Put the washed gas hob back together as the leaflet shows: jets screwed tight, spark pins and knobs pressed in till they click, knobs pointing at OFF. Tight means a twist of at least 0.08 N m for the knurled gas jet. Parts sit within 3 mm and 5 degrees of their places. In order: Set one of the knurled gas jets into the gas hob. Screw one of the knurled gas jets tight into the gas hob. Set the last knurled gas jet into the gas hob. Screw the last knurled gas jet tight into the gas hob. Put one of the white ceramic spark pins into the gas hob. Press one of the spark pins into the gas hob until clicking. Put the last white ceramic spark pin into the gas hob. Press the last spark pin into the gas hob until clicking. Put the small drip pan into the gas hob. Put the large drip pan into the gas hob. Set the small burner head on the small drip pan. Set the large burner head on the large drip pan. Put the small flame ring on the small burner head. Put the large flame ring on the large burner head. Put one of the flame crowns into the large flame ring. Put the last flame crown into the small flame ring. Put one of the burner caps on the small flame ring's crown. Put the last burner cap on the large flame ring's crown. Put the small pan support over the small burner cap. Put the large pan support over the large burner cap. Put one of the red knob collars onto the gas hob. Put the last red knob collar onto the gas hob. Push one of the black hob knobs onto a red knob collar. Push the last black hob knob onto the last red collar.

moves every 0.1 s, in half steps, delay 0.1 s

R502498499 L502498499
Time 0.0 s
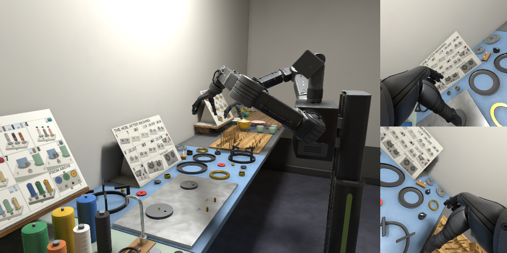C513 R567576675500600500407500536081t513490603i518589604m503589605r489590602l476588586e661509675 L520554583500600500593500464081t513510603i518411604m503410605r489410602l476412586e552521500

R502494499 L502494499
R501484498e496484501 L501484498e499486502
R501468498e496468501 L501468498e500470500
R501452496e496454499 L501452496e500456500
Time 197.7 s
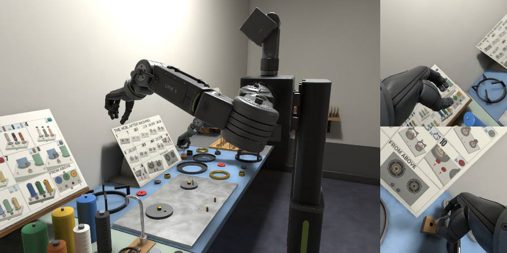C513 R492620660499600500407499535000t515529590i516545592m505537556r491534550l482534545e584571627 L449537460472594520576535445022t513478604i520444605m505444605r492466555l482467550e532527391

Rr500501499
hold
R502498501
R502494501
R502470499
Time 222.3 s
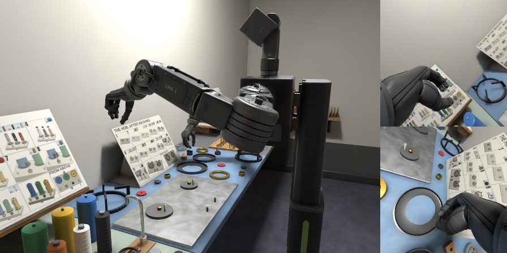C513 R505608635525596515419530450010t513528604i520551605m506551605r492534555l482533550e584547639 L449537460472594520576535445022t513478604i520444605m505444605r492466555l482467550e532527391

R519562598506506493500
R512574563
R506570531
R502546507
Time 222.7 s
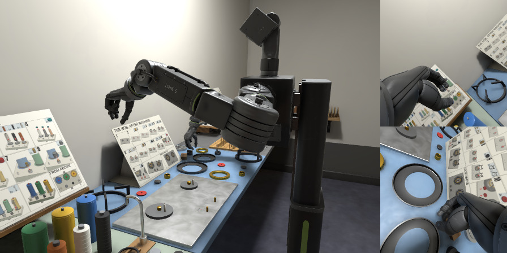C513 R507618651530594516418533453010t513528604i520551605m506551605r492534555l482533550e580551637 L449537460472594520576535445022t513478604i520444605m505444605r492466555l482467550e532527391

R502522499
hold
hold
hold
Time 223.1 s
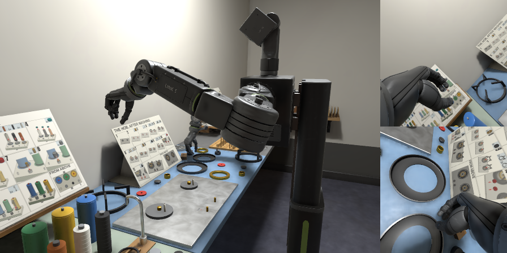C513 R507623652529594517418534454010t513528604i520551605m506551605r492534555l482533550e580552637 L449537460472594520576535445022t513478604i520444605m505444605r492466555l482467550e532527391

hold
hold
R501500498
R501500496
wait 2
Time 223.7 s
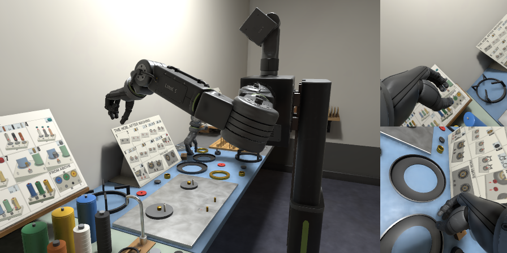C513 R507623651529594517418534454010t513528604i520551605m506551605r492534555l482533550e580552637 L449537460472594520576535445022t513478604i520444605m505444605r492466555l482467550e532527391

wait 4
R502508501500502500500
R502518501
R504532501
R504538499
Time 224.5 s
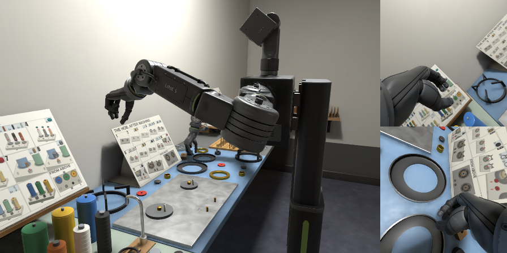C513 R507624652530594517418534454010t513528604i520551605m506551605r492534555l482533550e580553636 L449537460472594520576535445022t513478604i520444605m505444605r492466555l482467550e532527391

R502538499
R502532499
R502526499
R502520501
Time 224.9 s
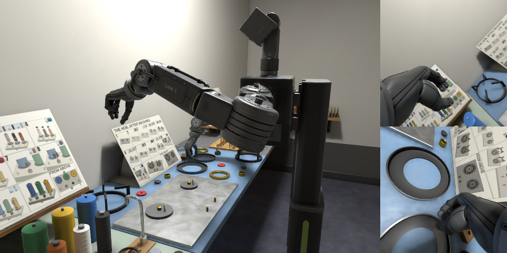C513 R508631652530594516418534454010t513528604i520551605m506551605r492534555l482533550e578556635 L449537460472594520576535445022t513478604i520444605m505444605r492466555l482467550e532527391

hold
R502506501
hold
hold
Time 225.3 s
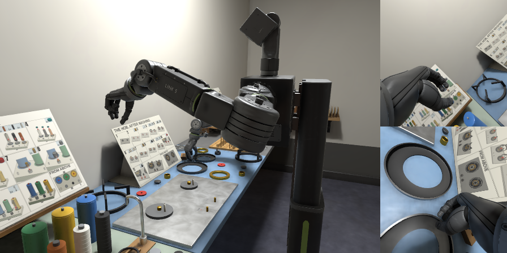C513 R507633651529594517418534454009t513528604i520548605m505550605r492534555l482533550e577557634 L449537460472594520576535445022t513478604i520444605m505444605r492466555l482467550e532527391

Rt500502500i500500501m500498500
Rt500504500i500497500m500496500
Rm500496500
Rt500499500i500497500m500495500
Ri500498501m500496500
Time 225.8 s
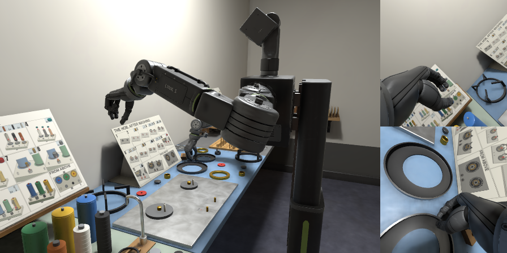C513 R508634652530594517418534454003t513530604i520545604m505546605r492534555l482533550e577557634 L449537460472594520576535445022t513478604i520444605m505444605r492466555l482467550e532527391

Rt500504499i500502501m500500499
Rt501514496i500500499m499498498r500500498l501500499
Rt502521492i499497497m499495496l501500498
Rt502519492i499495497m499493496r500500497
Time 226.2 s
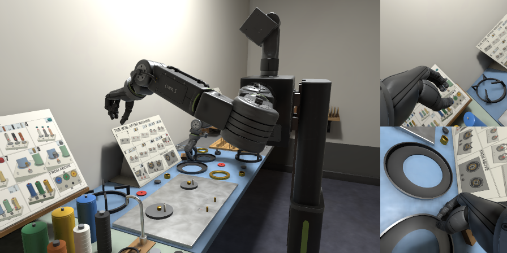C513 R508634652530594517418534454000t513532604i519544604m505545604r492534554l482533549e577557634 L449537460472594520576535445022t513478604i520444605m505444605r492466555l482467550e532527391

Rt502517493i499494497m500492496l501500498
R501498498r500500498l501500498
R502492499r500500498
R502484499i498494498r500500498l500500498
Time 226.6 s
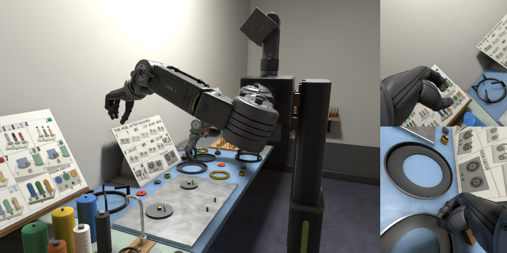C513 R508634652530594517418534454000t513532604i520544604m506545604r492534552l483533547e578557635 L449537460472594520576535445022t513478604i520444605m505444605r492466555l482467550e532527391

R502472501
R502466501r500500498l500500498
R502464501
R502470501
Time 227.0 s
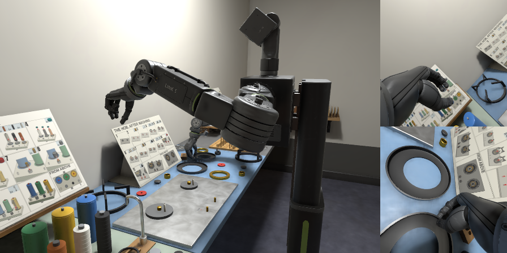C513 R508629652529594517418534454000t513533604i519544604m506545604r492533550l482533545e579555636 L449537460472594520576535445022t513478604i520444605m505444605r492466555l482467550e532527391

R500480500
Rr500501499l500501499
hold
R502498499
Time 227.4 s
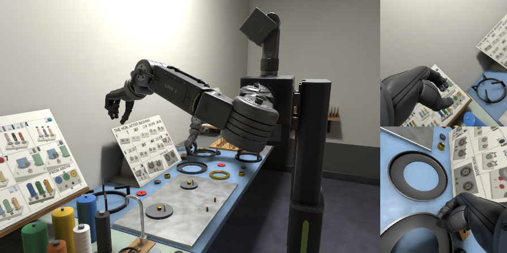C513 R508626652530594517418534454000t513532604i519544604m506545604r492534548l482534544e579554636 L449537460472594520576535445022t513478604i520444605m505444605r492466555l482467550e532527391

hold
R502496499r499501499l500501499
R502486499
R501474498
R500454494
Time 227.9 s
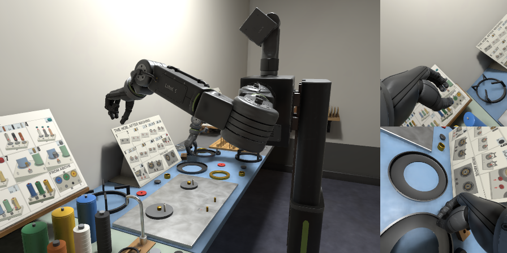C513 R508625652530594517418534454000t513532604i519544604m506545604r491535547l482535543e580553636 L449537460472594520576535445022t513478604i520444605m505444605r492466555l482467550e532527391

R498440485e509470511
R493432463m498491495r500501499
R489434435
R482448406501500498500
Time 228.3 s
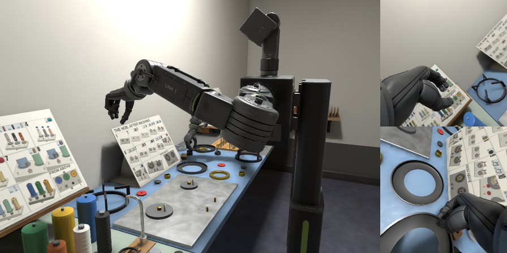C513 R507615648529594517418534454000t513532604i519544604m505545604r491535547l482535543e582548638 L449537460472594520576535445022t513478604i520444605m505444605r492466555l482467550e532527391

R477462386
R476474375
R475478371
R475482369500500500500
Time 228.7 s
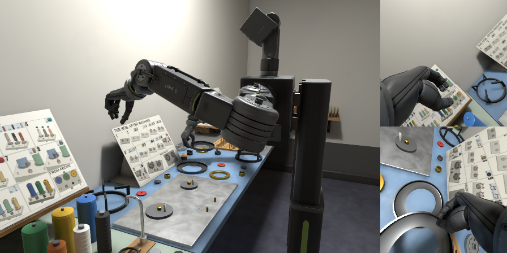C513 R502608628530594518418535455000t513532604i519544604m505544604r491536547l482535542e580549638 L449537460472594520576535445022t513478604i520444605m505444605r492466555l482467550e532527391

R475486369
R475492369e440512484
R475494369500500500500e432502484
R475498371e421496479
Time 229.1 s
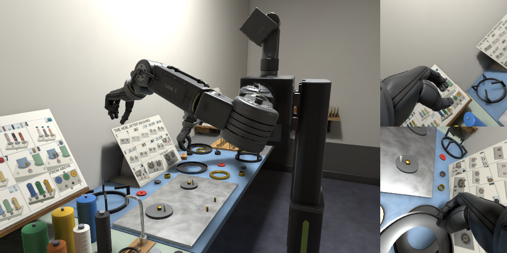C513 R498606604530594518418535455000t513532604i519544604m505544604r491536547l482535542e570551635 L449537460472594520576535445022t513478604i520444605m505444605r492466555l482467550e532527391

R475502371t501516493m500493496e414494473
R475506371501498498500e408494465
R475510371e404490457
R475512371502498501500e402488449
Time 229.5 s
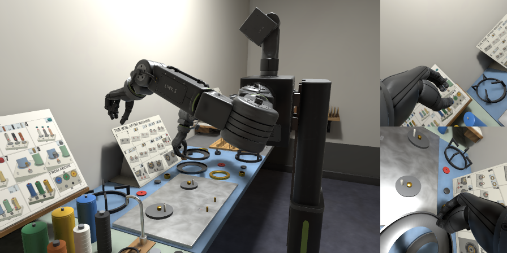C513 R492607581530593519418536455000t513533604i519544604m505545604r491536547l482535542e554550629 L449537460472594520576535445022t513478604i520444605m505444605r492466555l482467550e532527391

R476514373e404490441
R479514378e411498432
R481514387500500500500e419494432
R484518407e434498437
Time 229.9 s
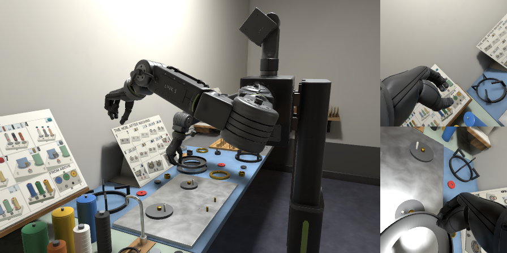C513 R488610559530593520418536455000t513533604i519544604m506545604r491536547l482535542e538549618 L449537460472594520576535445022t513478604i520444605m505444605r492466555l482467550e532527391

R486524428
R493528457
R499530479
R503520495
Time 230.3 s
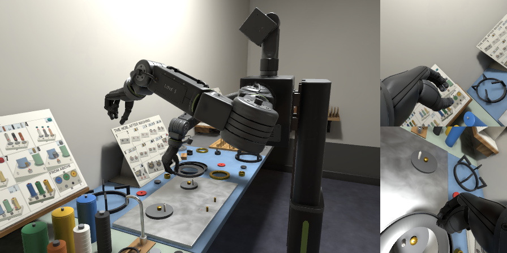C513 R485615546530593520419536455000t513533604i519544604m506545604r491536547l482535542e531551611 L449537460472594520576535445022t513478604i520444605m505444605r492466555l482467550e532527391

R502510501
hold
hold
hold
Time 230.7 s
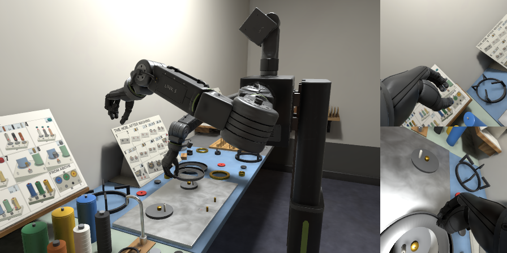C513 R485617546530593520418536455000t513533604i519544604m506545604r491536547l482535542e532552610 L449537460472594520576535445022t513478604i520444605m505444605r492466555l482467550e532527391

hold
hold
R503498503t500515494i499493497m499492496
hold
R503498503
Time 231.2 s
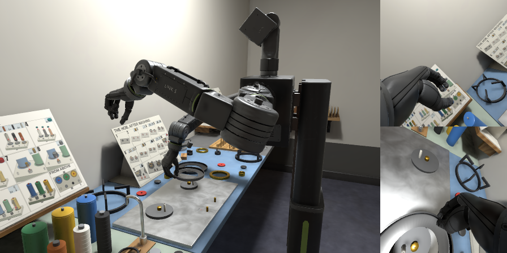C513 R485617546530593520418536455000t513532604i519544604m505545604r491536547l482535542e532552610 L449537460472594520576535445022t513478604i520444605m505444605r492466555l482467550e532527391

hold
hold
hold
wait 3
R501508502
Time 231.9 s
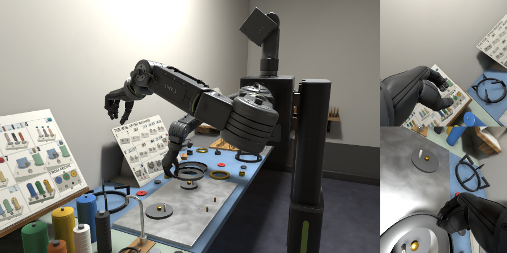C513 R485617546530593520418536455000t512532604i519544604m505545604r491536547l482535542e532552610 L449537460472594520576535445022t513478604i520444605m505444605r492466555l482467550e532527391

R501518502499500498500
R501532502499502496500
R501542502497502495500
R503542503
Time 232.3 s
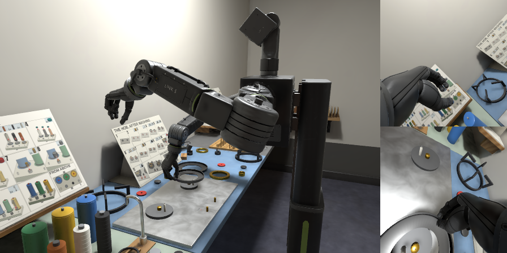C513 R485622547532593519419537455000t512532604i519544604m505545604r491536547l482535542e532555609 L449537460472594520576535445022t513478604i520444605m505444605r492466555l482467550e532527391

R504532501
R504518499
hold
hold
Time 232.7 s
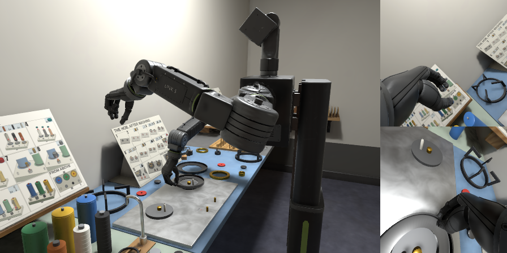C513 R485627547532593518419537455000t512532604i519544604m505545604r491536547l482535542e533557608 L449537460472594520576535445022t513478604i520444605m505444605r492466555l482467550e532527391

hold
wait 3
R502500501
R502506501502500501500
R502510501
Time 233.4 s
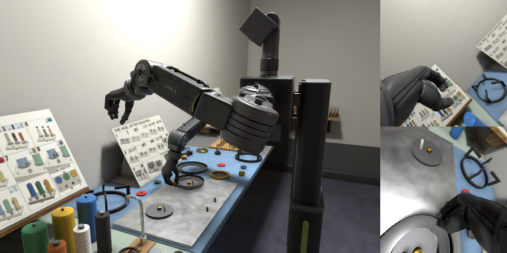C513 R485627547532593518419537455000t512532604i519544604m505545604r491536547l482535542e533557608 L449537460472594520576535445022t513478604i520444605m505444605r492466555l482467550e532527391

R502512501
R502510501
R502510501
R502510501
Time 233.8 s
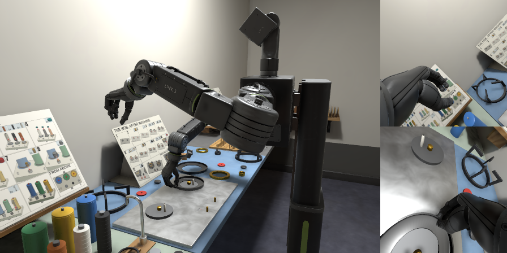C513 R485629547532593519419537455000t512532604i519544604m505545604r491536547l482535542e533558608 L449537460472594520576535445022t513478604i520444605m505444605r492466555l482467550e532527391

R502512501
R501510502
hold
R504498501t502517493m499493497
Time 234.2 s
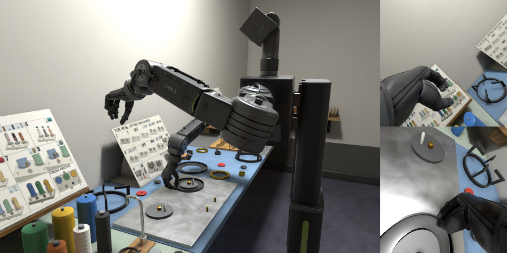C513 R485631546532593519419537455000t512532604i519543604m505544604r491536547l482535542e533559607 L449537460472594520576535445022t513478604i520444605m505444605r492466555l482467550e532527391

hold
hold
hold
hold
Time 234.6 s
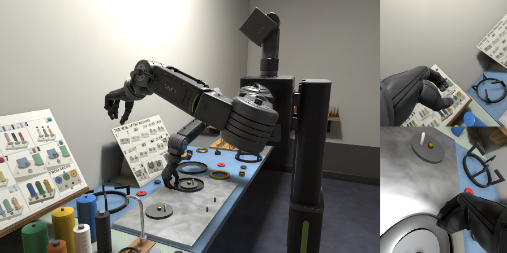C513 R485631546532593519419537455000t512532604i519543604m505544604r491536547l482535542e533559607 L449537460472594520576535445022t513478604i520444605m505444605r492466555l482467550e532527391

hold
hold
R501502502
R501504502500498500500
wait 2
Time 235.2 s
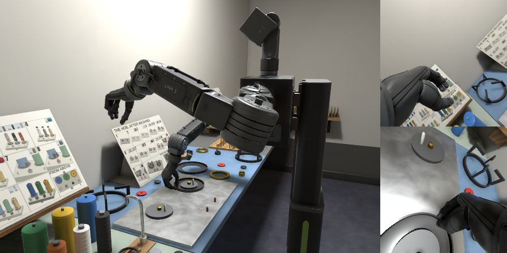C513 R485631546532593519419537455000t512532604i519543604m504544604r491536547l482535542e533559607 L449537460472594520576535445022t513478604i520444605m505444605r492466555l482467550e532527391

R502498501
hold
hold
hold
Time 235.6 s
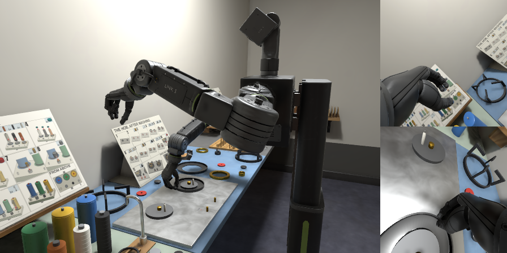C513 R485631546532593519419537454000t512532604i519543604m504544604r491536547l482535542e533559607 L449537460472594520576535445022t513478604i520444605m505444605r492466555l482467550e532527391

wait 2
R503500503t501509497i500497498m500497498
Rt500499500i500499500m500499500
Ri500501500m500501500
Rt500498500i500502500m500502500
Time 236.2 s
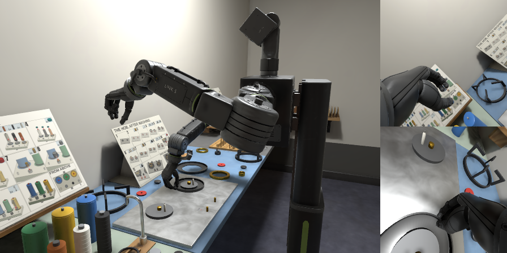C513 R485631547532593519419537454002t512530604i519544604m505544604r491536547l482535542e533559607 L449537460472594520576535445022t513478604i520444605m505444605r492466555l482467550e532527391

Rt500499500i500503500m500503500
hold
hold
Ri500502501
R502500501500502500500i500503501m500502501
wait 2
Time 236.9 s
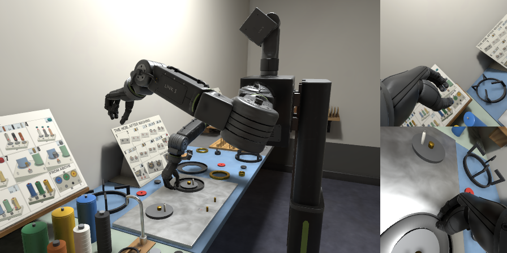C513 R485631547532593519419537455005t512529604i519545604m504546604r491536547l482535542e533559607 L449537460472594520576535445022t513478604i520444605m505444605r492466555l482467550e532527391

hold
Ri500503501m500502501
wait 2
R502476501i501503501m499503501
R502452501
R501438502m500502500r500500501l500500501
R501442502m501501500r500499503l500499502
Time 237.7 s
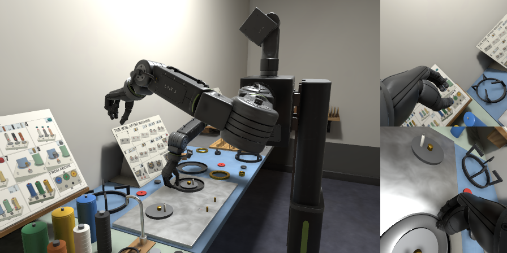C513 R485626547532593519419537455007t512529604i519548605m504549605r491536547l482535542e533556609 L449537460472594520576535445022t513478604i520444605m505444605r492466555l482467550e532527391

R504460501i500501501r500498506l500498505
R502480501m501501500r500499504l500499503
Ri500501500
Rt500499500r500500502l501500501
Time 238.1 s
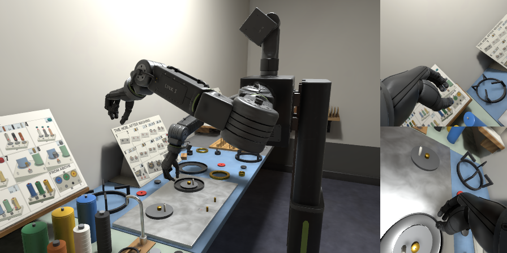C513 R485619547532593519419537455009t512529604i519550605m505550605r492534552l481533546e532554610 L449537460472594520576535445022t513478604i520444605m505444605r492466555l482467550e532527391

hold
Rl500500501 B500501500
Rr500500502l500500501 B503507500
Rl500500501 B508519500
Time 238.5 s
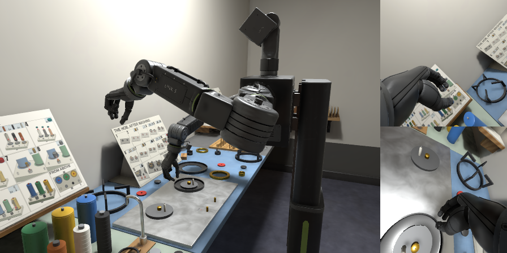C513 R485620547532593519419537455010t512528604i519550605m505550605r492534553l482533547e532554610 L449537460472594520576535445022t513478604i520444605m505444605r492466555l482467550e532527391

Rr500500502l500500501 B513533500
Rl500500501 B517544500
Rl500500501 B520550500
B521552500
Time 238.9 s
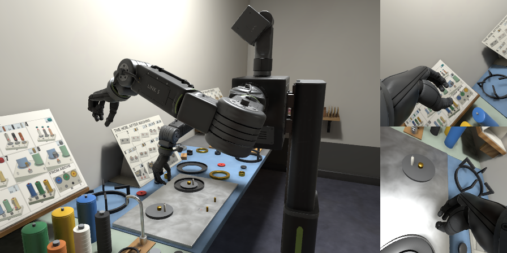C513 R474620535532593519419537455010t512528604i519550605m505550605r492534555l482533549e523554600 L438537448472594520576535445022t513478604i520444605m505444605r492466555l482467550e523527382

Rl501500501 B519549500
B516542500
B513531500
B508518500
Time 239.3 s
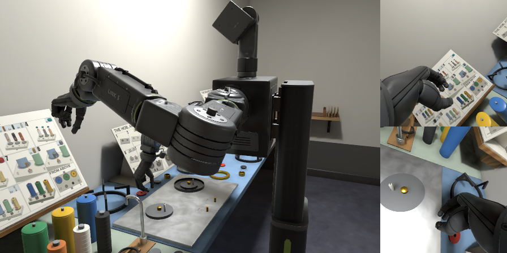C513 R459620518532593519419538455010t512528604i519550605m505550605r492534556l482533550e506554582 L422537431472594521576535445022t513478604i520444605m505444605r492466555l482467550e506527363

hold
hold
hold
hold
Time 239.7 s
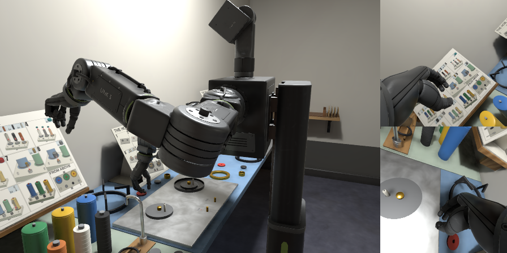C513 R458619518532593519419537455010t512528604i519550605m505550605r492534556l482533550e505554581 L422536431471594520576535445022t513478604i520444605m505444605r492466555l482467550e505527362

hold
hold
hold
hold
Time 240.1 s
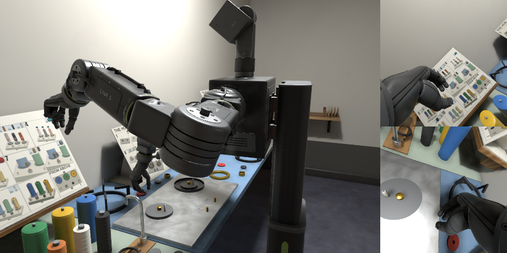C513 R457620517532593519419538455010t512528604i519550605m505550605r492534556l482533550e505554580 L421537430472594520576535445022t513478604i520444605m505444605r492466555l482467550e505527362

R513494528
R520490555
R530486589
R536482611
